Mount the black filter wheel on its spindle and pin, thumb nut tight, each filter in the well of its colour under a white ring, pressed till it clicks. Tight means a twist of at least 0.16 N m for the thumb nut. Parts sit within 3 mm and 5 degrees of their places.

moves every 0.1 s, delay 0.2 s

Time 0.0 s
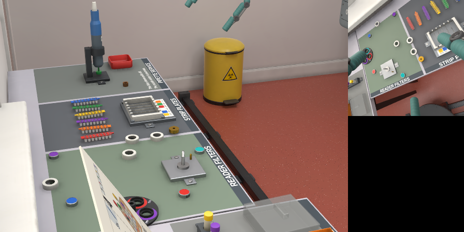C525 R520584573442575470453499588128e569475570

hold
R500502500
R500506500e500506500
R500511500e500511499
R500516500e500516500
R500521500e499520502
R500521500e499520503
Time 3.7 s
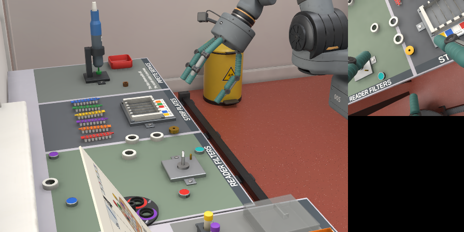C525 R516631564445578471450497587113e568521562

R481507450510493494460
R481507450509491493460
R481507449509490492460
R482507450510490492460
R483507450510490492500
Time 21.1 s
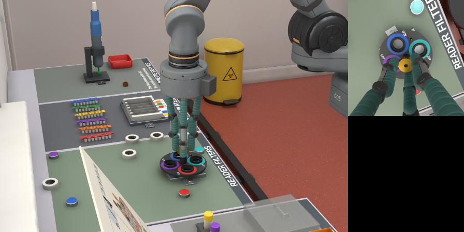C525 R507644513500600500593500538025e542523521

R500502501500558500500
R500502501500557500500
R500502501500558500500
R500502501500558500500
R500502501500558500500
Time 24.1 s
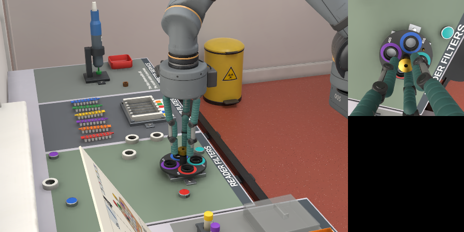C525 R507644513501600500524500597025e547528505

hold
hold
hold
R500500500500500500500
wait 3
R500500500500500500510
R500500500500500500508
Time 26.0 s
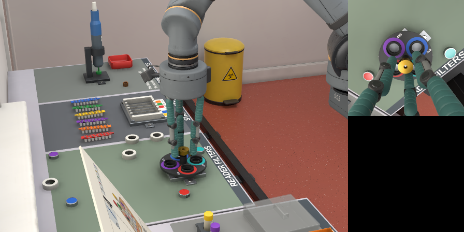C525 R507645513501600500468500595033e546527506

R500500500500443500500
R500500500500443500500
R500500500500443500500
R500500500500443500500
R500500500500443500500
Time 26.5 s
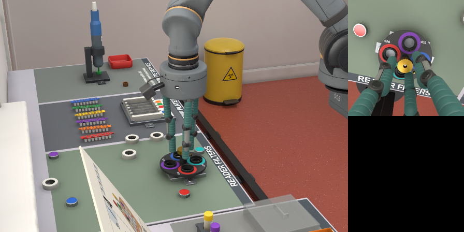C525 R507645513500600501402500518033e545526507

R501501500500444499500
R500500500500443499500
R500500500500443499500
R500500500499443500500
R500500500499443500500
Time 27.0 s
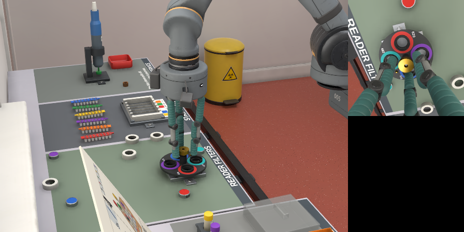C525 R507645513500600501437501422033e543524510

R500500500500443499500
R500500500500444500500
R500500500500444500500
R500500500500443500500
R500500500500443499500
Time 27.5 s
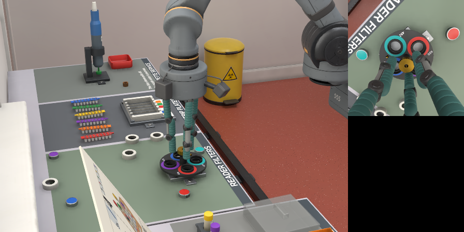C525 R507645513500600501538501408033e542523512

R500500500500443499500
R500500500500443500500
R500500500499444500500
R500500500500443499500
R500500500500443499500
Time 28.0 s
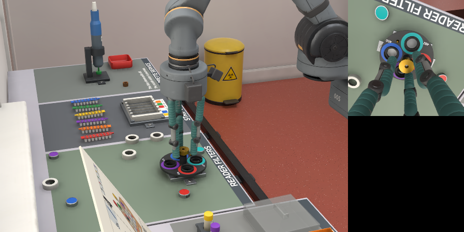C525 R507645513500600501599500489033e541523515

R500500499500443500500
R500500500500444500500
R500500500500446500500
R500500500499455500500
R500500500499468500487
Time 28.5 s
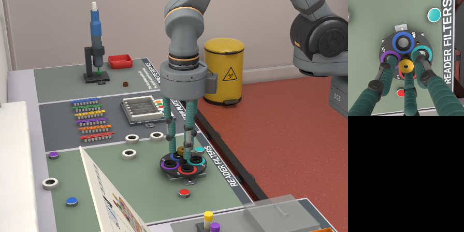C525 R507645513500600501557499582033e541523518

R500500500500482500500
hold
hold
hold
R500500500500501500494
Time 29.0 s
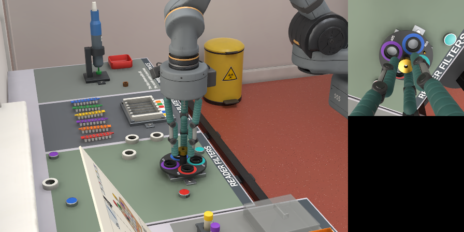C525 R507645513500600501509499600025e541523520

R500500500500502500500
R500500500500512500500
R500500501500525500500
R500500501500539500500
R500500501500551500500
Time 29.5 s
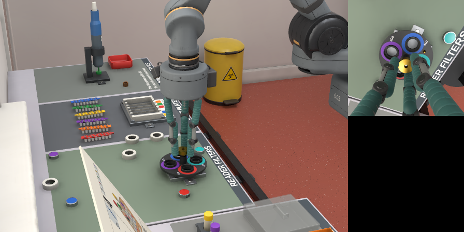C525 R507645513500600501517499599024e541523519

R500500501500556500500
R500500501500557500500
R500500501500557500500
R500500501500557500500e501500491
R500500501500557500500
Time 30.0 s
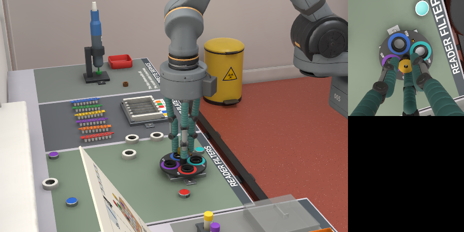C525 R507645513501600500589499546024e541523517

R500500501500557500500
R500500501500556500500
R500500501500556500500
R500500501500556501500
R500500501501557500500
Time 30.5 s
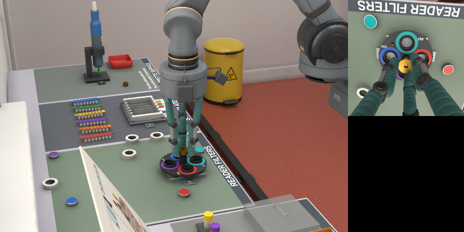C525 R507645513501600500583499444024e541523514

R500500501500557500500
R500500501500557501500
R500500501501557500500
R500500501500556500500
R500500501500557501500
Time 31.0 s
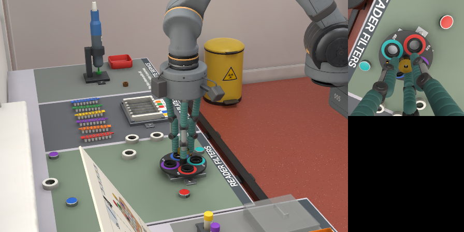C525 R507645513501600500491500400024e542524511

R500500501501557500500
R500500501501557500500
R500500501500557500500
R500500501500557500500
R500500501501557500500
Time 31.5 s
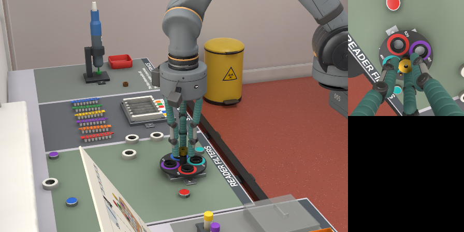C525 R507645513501600500409501460024e544525509

R500500501501557500500
R500500501501557500500
R499500501501557500500
R499500501501556500500
R499500501501557500500
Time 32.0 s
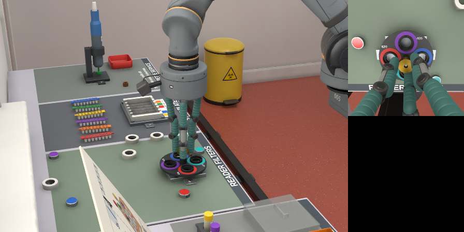C525 R507645513501600500421501561024e545526507

R499500501501555500500
R499500501500545500500
R499500501500532500500
R499500501501517500500
hold
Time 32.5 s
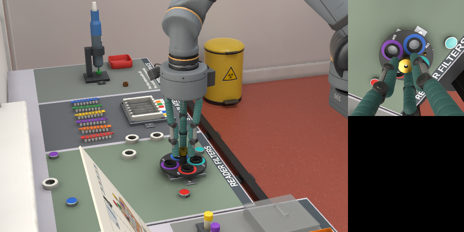C525 R507645513500600500508500600024e547528505

hold
R499500501500500500500
hold
hold
R500500500500500500500
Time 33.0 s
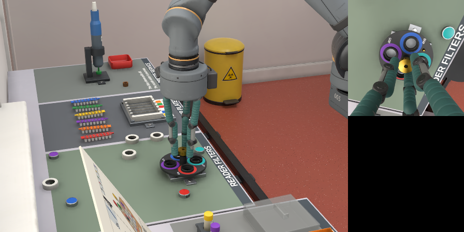C525 R507645513500600500524500597024e547528505

hold
hold
hold
R500500500500500500500
hold
hold
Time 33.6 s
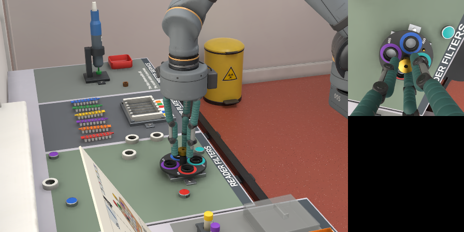C525 R507645513500600500525500597024e547528505

hold
R500500500500500500510
R500500500500500500509
hold
hold
hold
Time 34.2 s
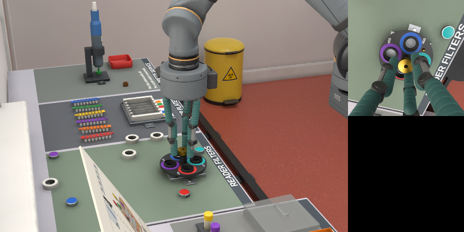C525 R507645513500600500525500597030e547528505

R500500500500491500500
R500500501500479500500
R499500501500465500500
R499500500500453500500
R500500500500446500500
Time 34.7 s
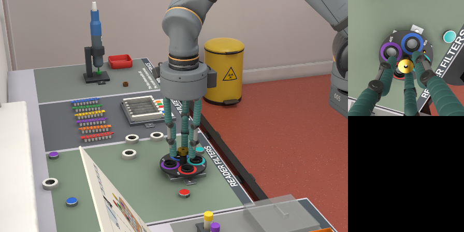C525 R507645513500600500511500599033e547528505

R501500500500443500500
R500500500500443500500
R500500500500444500500
R500500500500443500500
R500500500500443500500
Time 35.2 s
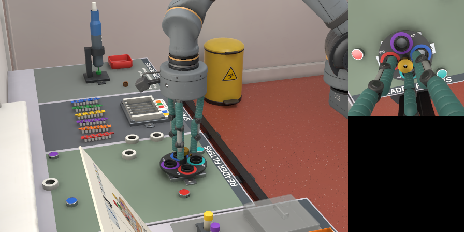C525 R507645513500600500423500564033e545527506

R500500500500443500500
R500500500500443500500
R500500500500443500500
R500500500500444499500
R500500500500444499500
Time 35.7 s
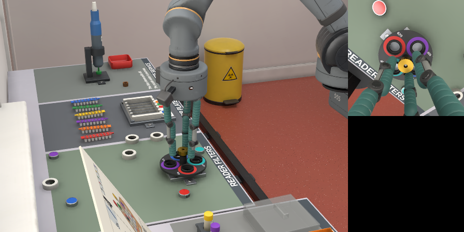C525 R507645513500600501404500473033e544525508

R500500500500443499500
R500500500500442500500
R500500500499443500500
R500500500499444499500
R500500500500443500500
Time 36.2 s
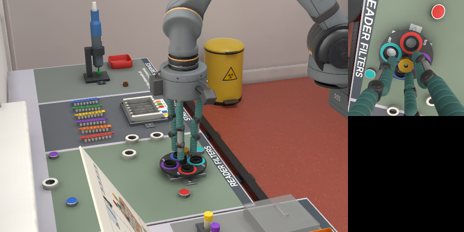C525 R507645513500600501488501401033e543524510

R500500500500443500500
R500500500500443500500
R500500500500443499500
R500500500500444499500
R500500500500444500500
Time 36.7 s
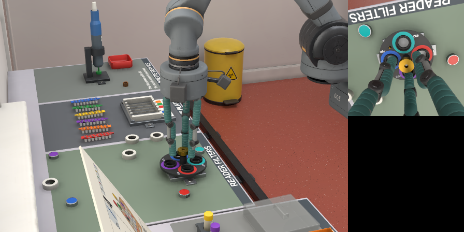C525 R507645513500600501582500442033e542523513

R500500500499443500500
R500500500500443500500
R500500500500443500500
R501500500500443499500
R500500500500443499500
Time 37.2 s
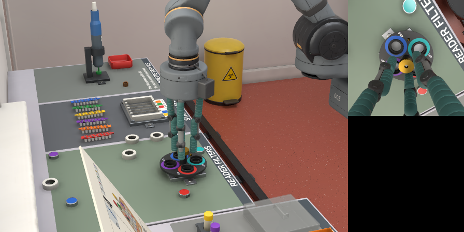C525 R507645513500600501590500543033e541523516

R500500500500451500500
R500500500499462500486
R500500500499477500500
R500500500500491500500
hold
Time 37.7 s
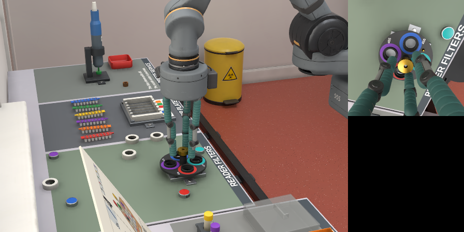C525 R507645513501600500518499598032e541523519

hold
hold
hold
R500500500500507500500
R500500500500519500500
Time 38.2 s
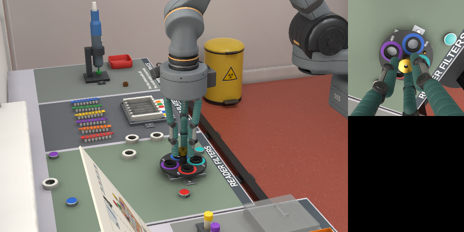C525 R507645513500600500510500600024e541523519

R500500500500534500500
R500500501500547500500
R500500501500555500500
R500500501500557500500
R500500501500557500500
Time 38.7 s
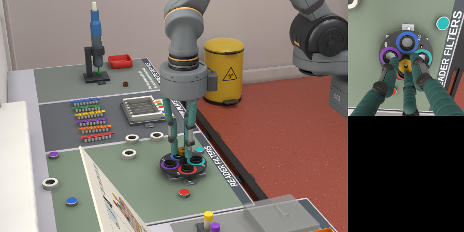C525 R507645513501600500554499584024e541523518

R500500501500557500500
R500500501500557500500
R500500501500557500500
R500500501500557500500
R500500501501557500500
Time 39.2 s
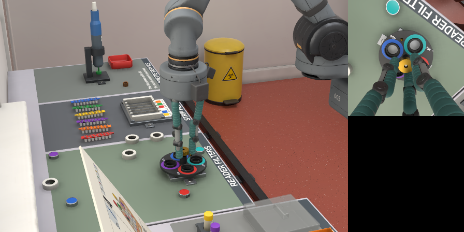C525 R507645513501600500600499493024e541523516

R500500501501557500500
R500500501500557500500
R500500501500557501500
R500500501501557500500
R500500501500556500500
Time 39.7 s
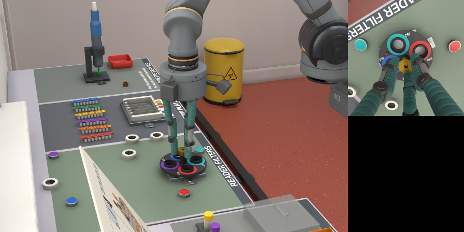C525 R507645513501600500542500409024e541523513

R500500501500557501500
R500500501500557500500
R500500501500557500500
R500500501501557500500
R500500501501557500500
